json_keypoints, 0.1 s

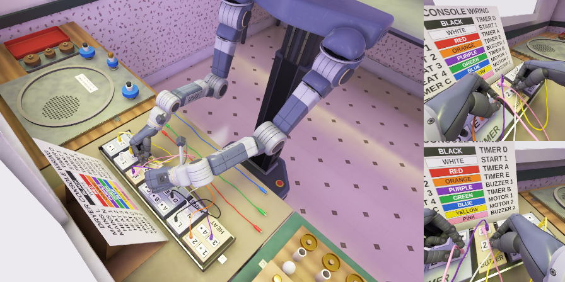R 621 -109 67, 30 49 -82, 81 -58 -4, 0, tips 13 42 125, 17 51 125, 6 45 63, -10 43 56, -22 42 51. L 626 -29 85, -24 -53 -81, -90 43 -1, 0, tips 15 -37 124, 16 -53 125, 6 -44 71, -10 -40 63, -21 -39 57. Base. Camera 883 437 920, -47 -41 -78, -71 70 7
{"right": {"points": [584.2, -167.1, 165.3, 612.6, -102.7, 67.6, 628.8, -114.3, 66.7], "thumb": [13.1, 42.5, 125.4], "index": [16.7, 50.9, 125.4], "middle": [6.2, 45.2, 62.6], "ring": [-10.4, 43.2, 55.6], "little": [-22.0, 41.9, 50.9]}, "left": {"points": [654.5, 34.6, 183.0, 616.7, -24.6, 85.2, 634.7, -33.2, 85.4], "thumb": [14.8, -36.9, 123.8], "index": [16.4, -53.0, 125.3], "middle": [6.4, -43.6, 71.2], "ring": [-9.6, -39.9, 63.3], "little": [-20.9, -38.9, 57.1]}, "base": [0.0, 0.0, 0.000]}

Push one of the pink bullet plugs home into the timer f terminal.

{"right": {"points": [584.2, -166.8, 165.3, 612.6, -102.4, 67.6, 628.8, -114.0, 66.7], "thumb": [16.4, 63.3, 117.5], "index": [20.2, 32.6, 118.2], "middle": [6.2, 44.5, 63.2], "ring": [-10.6, 42.9, 55.7], "little": [-21.5, 41.8, 50.8]}, "left": {"points": [654.6, 34.7, 182.9, 616.7, -24.6, 85.1, 634.8, -33.1, 85.3], "thumb": [15.0, -43.2, 122.2], "index": [17.4, -46.5, 123.3], "middle": [6.4, -43.6, 67.8], "ring": [-9.6, -40.0, 61.0], "little": [-20.9, -39.1, 54.7]}}
